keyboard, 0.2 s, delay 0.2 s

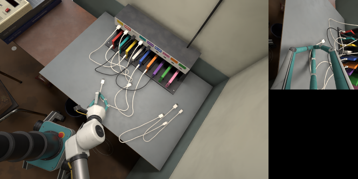R -110 827 231, -3 70 71, 85 -36 39, 0, tips 0 -5 201, 4 3 201, -5 4 201. Base. Camera 841, 8 95 31, 100 -8 0

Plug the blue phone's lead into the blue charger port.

> z20 thumb 0 -8 0 index 6 4 0 middle -7 4 1
